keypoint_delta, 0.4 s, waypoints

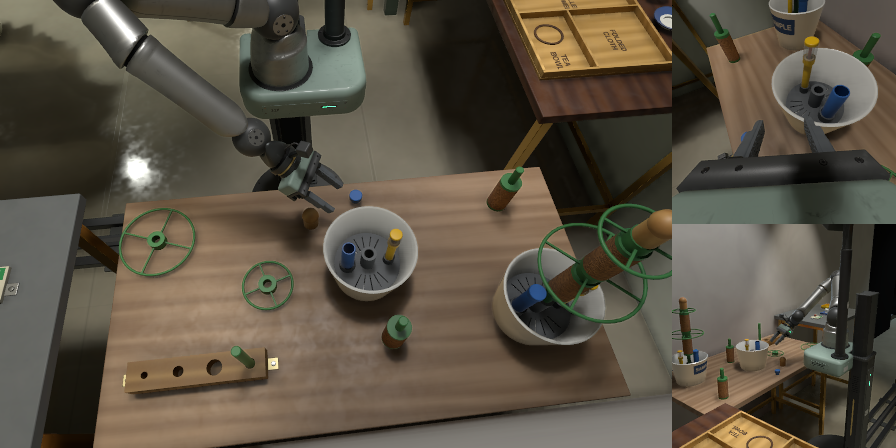R 2 805 478, 73 64 -23, -28 -1 -96, 57. Camera 980, 1 89 45, 100 -1 0

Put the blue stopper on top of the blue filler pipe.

R514566538483501563527503547
